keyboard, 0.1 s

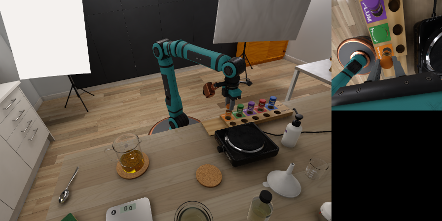R 281 590 795, 0 100 0, 23 0 -97, 31. Base. Camera 1603, -7 59 81, 99 12 0

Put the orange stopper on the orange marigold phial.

> f2 x31
